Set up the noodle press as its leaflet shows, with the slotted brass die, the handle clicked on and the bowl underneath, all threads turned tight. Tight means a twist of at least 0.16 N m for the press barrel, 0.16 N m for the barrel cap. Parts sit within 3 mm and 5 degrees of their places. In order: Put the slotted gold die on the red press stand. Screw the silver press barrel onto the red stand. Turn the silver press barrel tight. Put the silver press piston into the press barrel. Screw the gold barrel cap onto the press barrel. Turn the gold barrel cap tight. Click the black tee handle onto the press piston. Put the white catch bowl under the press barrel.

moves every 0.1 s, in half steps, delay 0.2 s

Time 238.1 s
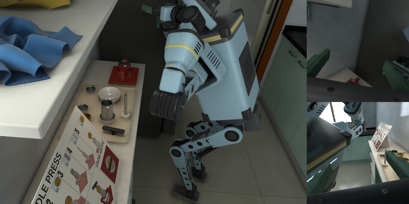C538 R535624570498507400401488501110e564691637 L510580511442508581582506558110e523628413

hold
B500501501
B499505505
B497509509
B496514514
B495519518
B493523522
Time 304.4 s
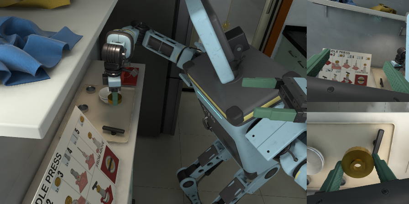C538 R475667469500600500516500401059e499620547 L557581363401507515515505599110e634628306

B478475432
B478475431
B479476435
B482479442
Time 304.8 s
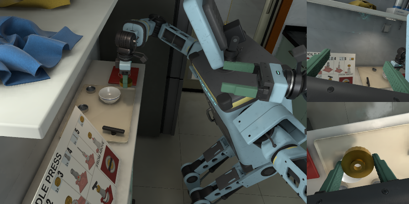C538 R487667507500600500497500400059e527621579 L547580387406508533534506594110e611628316

B485483454
B490488468
B495494484
hold
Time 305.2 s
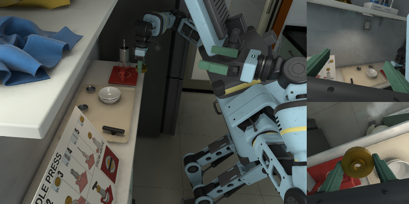C538 R503667536500600500480500402059e550621598 L543580408413508548548506587110e596628325

hold
hold
hold
hold
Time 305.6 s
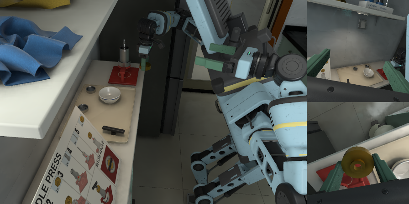C538 R504667538500600500479500402059e551621598 L542581409413508549550506587110e595628326

hold
hold
R497484503
R493466508
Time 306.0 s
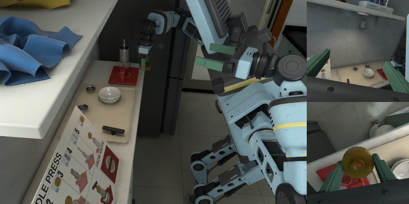C538 R504667538500600500479500402059e551621599 L542580410413508549550506587110e595628326

R486444513
R479428521
R467420533
R455422545e494466483
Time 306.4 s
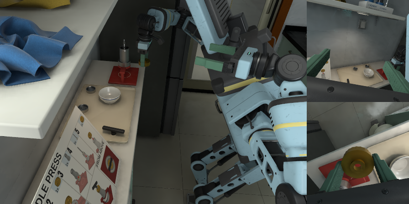C538 R502658540500600500479500402059e552617598 L542580410413508549550506587110e595628326

R444434555
R436446562
R431462569
R429472570
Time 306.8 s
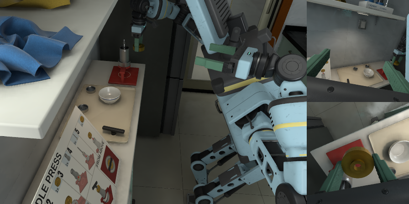C538 R491642551500600500479500402059e549612594 L542580410413507549550506587110e595628326

R433490566
R443506557
R458514542
R474512525
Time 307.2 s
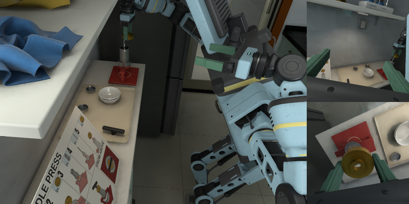C538 R477638565500600500479500402059e544611588 L542580410413508549550506587110e595628326

R487508510
hold
hold
hold
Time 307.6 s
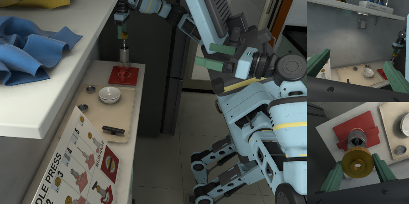C538 R471640570500600500479500402059e542611586 L542580410413508549550506587110e595628326

R511504499
R521508497
R516512497
R506520499
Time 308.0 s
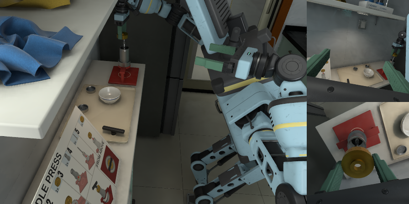C538 R473640570500600501479500402059e544612588 L542580410413508549550506587110e595628326

R499536498499500498500
R498550501
R500552500
R500542500e507510510
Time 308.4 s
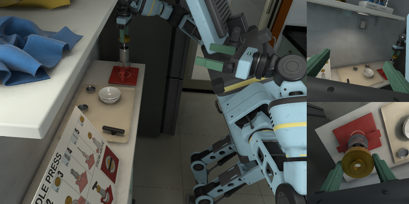C538 R474647569500600500479500402059e545616591 L542580410413508549550506587110e595628326

R500532500e506510508
R500522500e505508506
R500512500
hold
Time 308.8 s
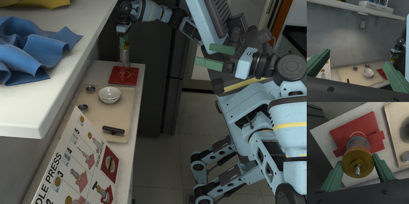C538 R474655569500600500479500402059e546618593 L542580410413507549550506587110e595628326

hold
R500502500500546500500
R500502500500592500500
R500502500500608500500
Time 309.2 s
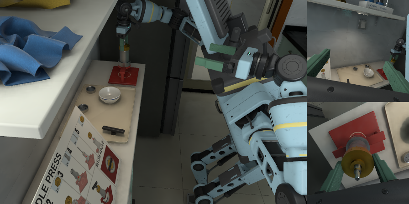C538 R474656569500600500466500406059e546618593 L542580410413508549550506587110e595628326

R500502500500608500500
R500502500500608500500e502490499
R499502498502608499500
R499502498502608499500
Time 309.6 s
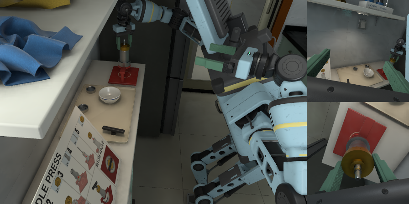C538 R474656569500600500408500460059e546617593 L542580410413508549550506587110e595628326

R497502499502608499500
R497502499500610500500
R497502499500610500500
R497502499500608500500e499492498
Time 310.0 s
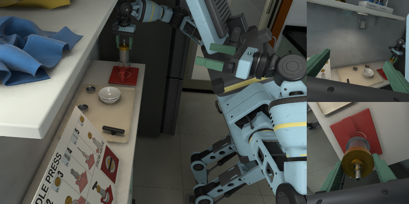C538 R475656569500600500408500540059e546617593 L542580410413507549550506587110e595628326

R497502499500608500500
R496502500500610500500
R496502500502610499500
R496502500502608499500e500492496
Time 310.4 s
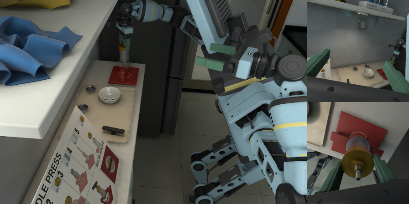C538 R475656569500600500467500594059e547616593 L542580410413507549550506587110e595628326

R496502500501608502500
R496502500501610502500
R496502502503610501500e501490497
R496502502503608501500
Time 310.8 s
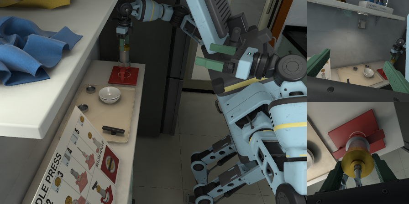C538 R475656569500600499546500589059e547614593 L542580410413507549550506587110e595628326

R496502502502608499500
R496502502502610499500
R496502502502610499500e502488495
R496502502502608499500
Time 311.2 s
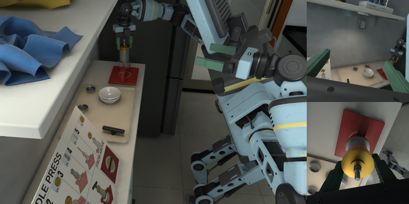C538 R475656569500600499596500527058e547613592 L542580410413507549550506587110e595628326

R497502503502608499500
R497502503502610499500
R499502503502602499500
R499502503500564500500
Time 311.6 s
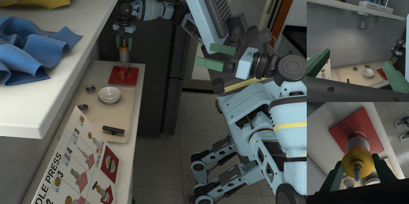C538 R474657569500600500585500448058e548611592 L542580410413507549550506587110e595628326

hold
R498502501500504500500
hold
hold
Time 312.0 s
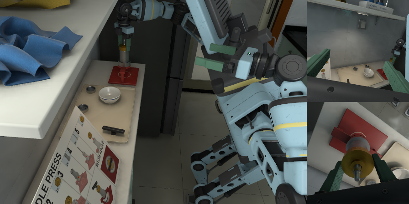C538 R474657569500600500567500426058e548611592 L542580410413507549550506587110e595628326

R499502503500500500516
hold
hold
hold
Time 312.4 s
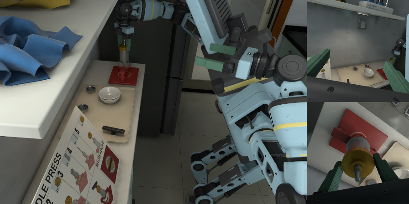C538 R474657569500600500567500426075e548611592 L542580410413508549550506587110e595628326

R499498498500492500500
R499500498500454500500e499496498
R500500500500412500500
R500500500500392500500
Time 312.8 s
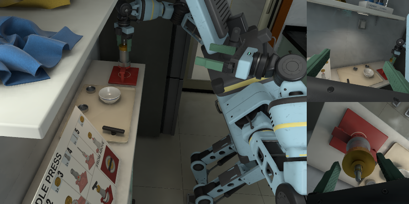C538 R474657569500600500577500436074e548610591 L542580410413507549550506587110e595628326

R500502500500390500500
R500500500500390500500
R500500500500390500500
R502500499500390500500e501504502
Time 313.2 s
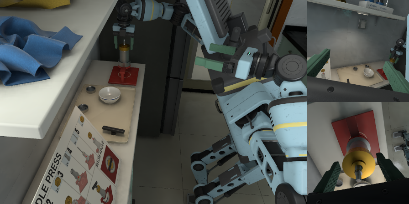C538 R474657569500600500599500513074e547613592 L542580410413508549550506587110e595628326

R500500500500390500500
R500500500500390500500
R500500500499390498500
R500500500500388500500e498504501
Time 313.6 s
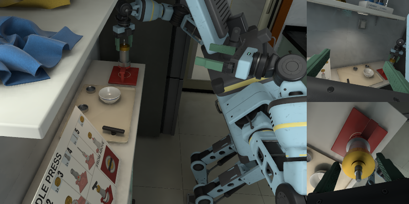C538 R474657569500600500557500582074e547614592 L542580410413507549550506587110e595628326

R500500500500388500500
R500500500500390500500
R500500500500390500500
R500500500500390500500e500500500
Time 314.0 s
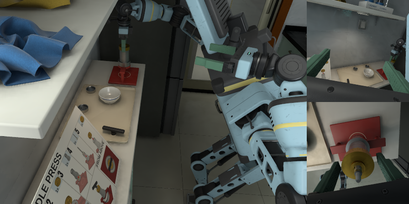C538 R474657569500600500478500597074e547616593 L542580410413507549550506587110e595628326

R500502500499390498500
R500500500499390498500
R500500500498390501500
R500500500498390501500
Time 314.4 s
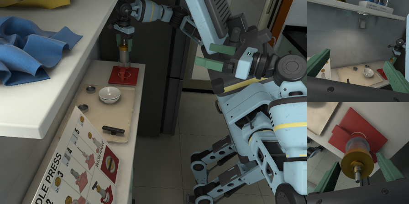C538 R474657569500600500413500549074e546617593 L542580410413507549550506587110e595628326

R500500500500390500500
R500500500500390500500e497500499
R500500500500390500500
R500500500500390500500
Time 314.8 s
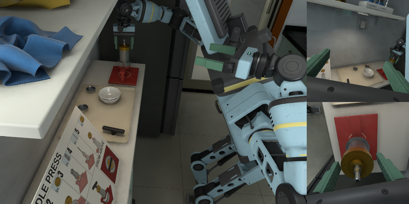C538 R474657569500600500405500469074e546618593 L542580410413507549550506587110e595628326

R500502500499388498500
R500500500500388500500e497500499
R500500500500398500500
R500500500500436500500
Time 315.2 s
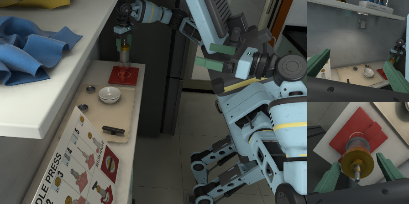C538 R474657569500600500460500408074e546619593 L542580410413508549550506587110e595628326

R500500500
hold
R500500500500500500500
R500500500500500500474
